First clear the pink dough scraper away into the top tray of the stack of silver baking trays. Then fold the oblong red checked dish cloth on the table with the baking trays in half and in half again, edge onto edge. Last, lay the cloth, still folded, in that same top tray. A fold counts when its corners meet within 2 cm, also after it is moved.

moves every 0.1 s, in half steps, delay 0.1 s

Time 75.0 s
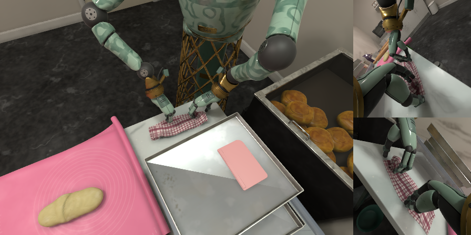C558 R492661349502600498559497419000t512538603i519539604m504538604e440584391 L521659355496600499592504538045t512489604i518431605m503432605e553571335

L488452494
L491466498
hold
hold
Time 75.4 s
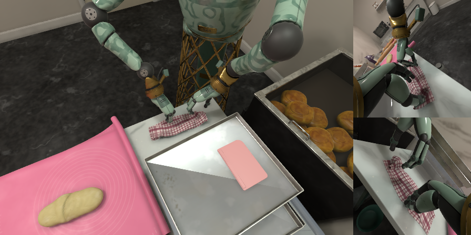C558 R492661349502600498559497419000t512538603i519539604m504538604e440584391 L519650354496600499592504539045t512489604i518431605m503432605e552563333

hold
R500486502
R498470498
R490456494
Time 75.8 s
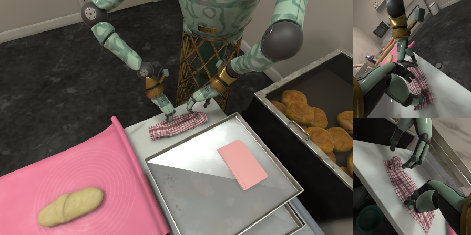C558 R492660349502600498559497419000t512538603i519539604m504539604e440583391 L519650354496600499592504539045t512489604i518431605m503432605e552563333

R482450486 L500500500
R464458469500496500500 L488500494500496500500
R447470455500494500500t501503499i498498499m499501500 L474498485500494500500
R436478445500494500500 L462498476500492500500
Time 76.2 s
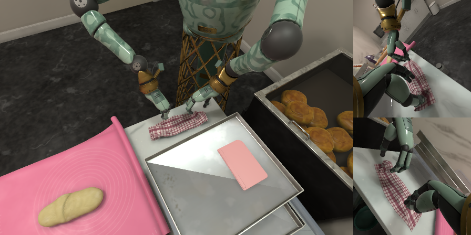C558 R487650345502600498560497420000t512538603i519539604m504539604e436573389 L518650354496600499592504539045t512489604i518431605m503432605e551563334

R431480442500494500500 L452498472500490498500
R431480440500494500500t502508497i498493497m500499499 L448496471500488498500
R431480442498494500500t501501499i499497499m500501500 L449496475500488500500
R436480445498494500500t501500499i500498499 L460498478500492500500
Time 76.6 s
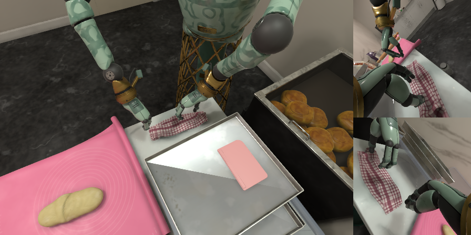C558 R471646332503600498564497423000t512538604i518542605m503540604e440560380 L508650348498600499589503546045t512489604i518431605m503432605e546560336

R444482451498494502500e539498462 L472498486500494500500
R461486466500496502500 L486498493
R477490479500498500500
R490496492
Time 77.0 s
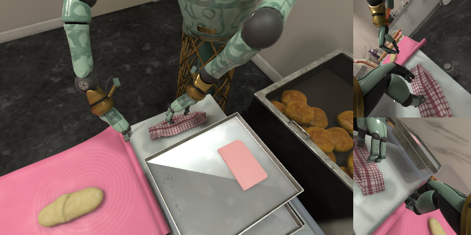C558 R459642321502600498567497426000t512537603i519542605m503540604e446558373 L501650344498600499586502550045t512489604i518431605m503432605e542559338

Ri500498500
Rt500500499
hold
hold
